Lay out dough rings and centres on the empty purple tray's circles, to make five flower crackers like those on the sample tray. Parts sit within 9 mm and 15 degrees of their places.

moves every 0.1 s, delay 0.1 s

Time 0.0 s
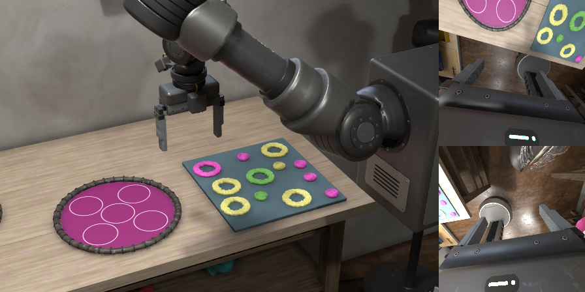C530 R653670673500600500589500545110e707590642 L485682566500600500589500545110e479586509

hold
B500500494
B500500479
R501500500 B500500460
L502499502 B500500447
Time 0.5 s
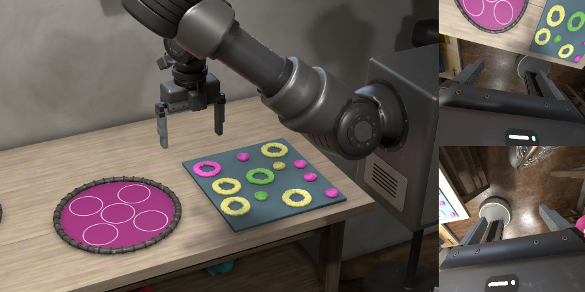C530 R658670671500600500591500542110e709590640 L486683571500600500591500542110e479586512

R504501501 B500500447
B500500457
R500499499 L499500499 B500500478
R496498499 L497501498
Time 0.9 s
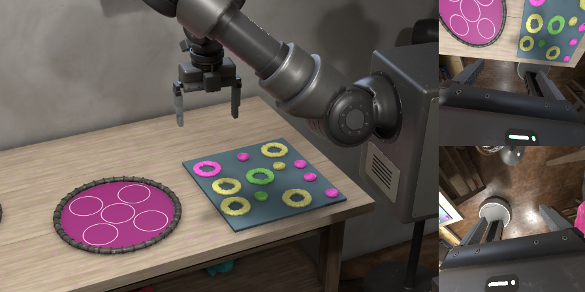C530 R678670665500600500596500529110e724591626 L494682589500600500596500529110e478586532

hold
L498501499
hold
L502499500
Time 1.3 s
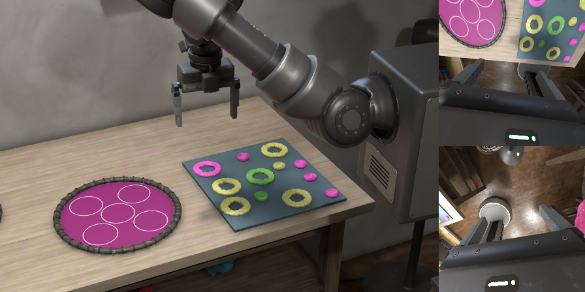C530 R677670665500600500596500529110e725590625 L492683589500600500596500529110e478586533

hold
hold
hold
hold
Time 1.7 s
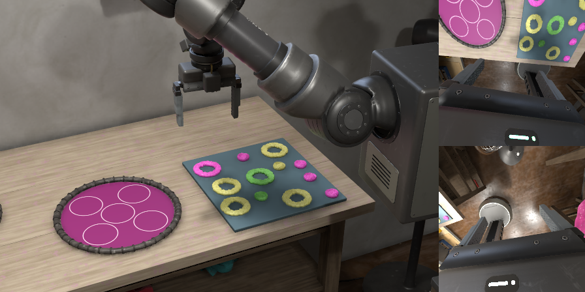C530 R677670665500600500596500529110e725590625 L493682589500600500596500529110e478586533

hold
L497507493500501500460
L491516484500502500460
L483529472500504500460
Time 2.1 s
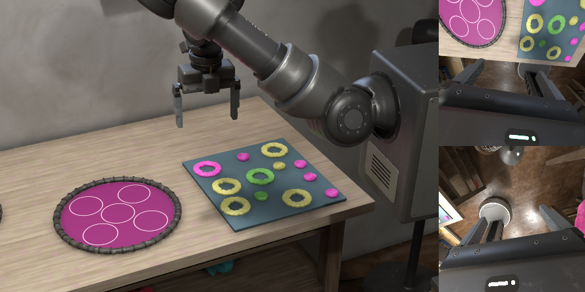C530 R678670665500600500596500529110e725590625 L492684587500600500596500528102e477587533

L479537465500505500460
L478543461500505500462
L479544462500505500500
L480546464500506500500
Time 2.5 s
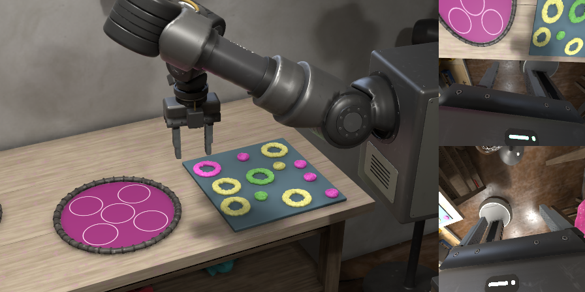C530 R677670665500600500596500529110e725591625 L484698574500600500598499522046e469599523

L482547465500506501500
L484551468500506501500
L488553473499505501500
L496555484499505501500
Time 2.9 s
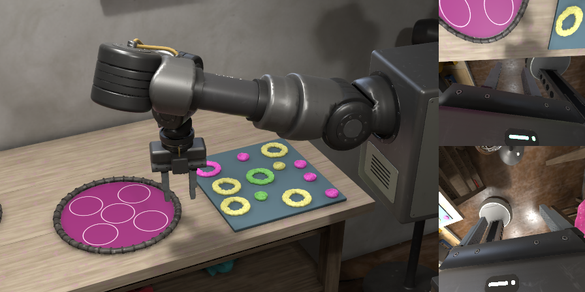C530 R677670665500600500596500529110e725591625 L478717562501600501599499514042e462619510

L503552495499505501500
L508535503500504500500
L507516507
L506503507
